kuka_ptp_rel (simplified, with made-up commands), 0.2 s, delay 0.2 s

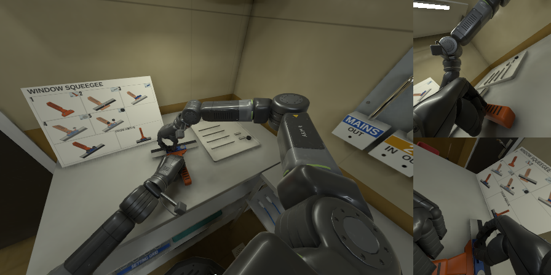R joints 103 56 -106 99 91 -41 0, 543 -219 839, 0 0 -100, 74 68 0, 21, tips 15 28 125, 24 63 126, 7 65 126, -10 40 66, -21 39 59. L joints 48 8 -70 105 10 -40 32, 421 -217 831, 32 -52 -79, -41 68 -61, 0, tips 21 -44 80, 17 -51 125, 6 -44 74, -10 -40 66, -22 -39 60. Torso joints 208. Base. Head -39 36. Camera 123 -56 1301, 55 -50 -67, -62 -78 8

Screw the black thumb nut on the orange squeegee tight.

R: PTP_REL {A1 -3.26, A2 -1.29, A3 4.18, A4 3.75, A5 -14.60, A6 -10.13, A7 25.48}
R: GRIP(0.9)
R: SET_thumb({thumb_x 0.3, thumb_y 2.2, thumb_z -0.6})
R: SET_index({index_x -0.1, index_y -1.7, index_z -0.4})
R: SET_middle({middle_x -0.3, middle_y -2.9, middle_z -1.3})
R: SET_ring({ring_x 0.0, ring_y -0.3, ring_z -1.3})
R: SET_little({little_x -0.4, little_y 0.0, little_z -1.3})
L: PTP_REL {A1 -0.04, A2 0.03, A3 -0.01, A4 -0.03, A5 -0.01, A6 0.07, A7 0.00}
